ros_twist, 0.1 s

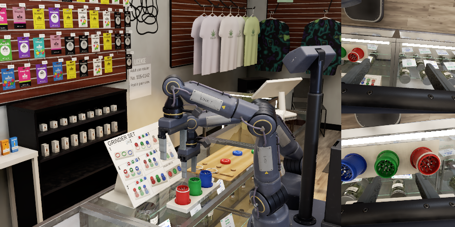R 419 181 124, 0 0 -100, -1 100 0, 68. L 309 472 323, 0 0 -100, 0 100 0, 110. Base. Camera -368 1510 748, 54 -81 -23, -83 -55 0

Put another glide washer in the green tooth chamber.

right_twist: {linear: {x: 0.044, y: -0.283, z: -0.001}, angular: {x: 0.00, y: 0.00, z: 0.00}}
right_gripper: {position: 0.068}
left_twist: {linear: {x: 0.000, y: 0.000, z: 0.000}, angular: {x: 0.00, y: 0.00, z: 0.00}}
left_gripper: {position: 0.110}
cmd_vel: {linear: {x: 0.000, y: 0.000}, angular: {z: 0.00}}
